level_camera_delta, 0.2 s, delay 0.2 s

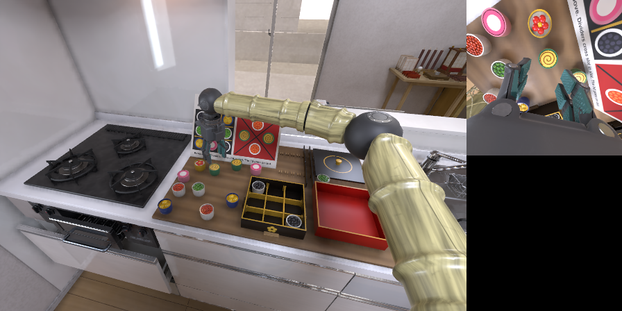R -77 522 676, 0 100 -1, 82 1 57, 58. Base. Camera 652, 0 61 79, 100 0 0

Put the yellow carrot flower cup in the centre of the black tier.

R429523543501499500500 B500500500
